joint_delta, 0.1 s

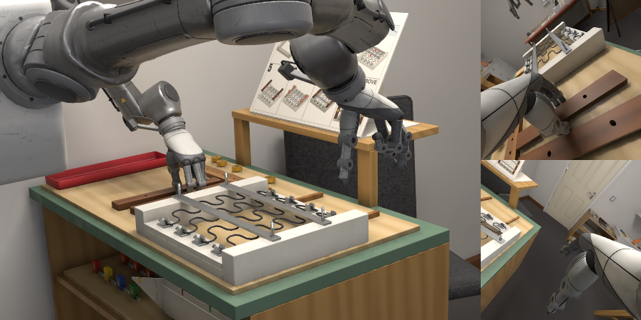R joints 54 103 -60 121 -108 48 -133, 505 -395 235, 0 0 -100, 100 -1 0, 104, tips 9 -10 133, 26 112 135, 7 113 135, -11 43 72. L joints 81 64 -128 93 -7 28 63, 550 257 30, 0 1 -100, -3 100 1, 42, tips 14 -22 134, 26 -80 136, 7 -80 135, -11 -43 71. Torso joints 752. Base. Camera -353 -1279 592, 55 79 -26, 81 -58 -5

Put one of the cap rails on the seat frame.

Rt500500500r500500501 L500501500500500499500497t500497500i500503500m500501500r500500500 B500500500
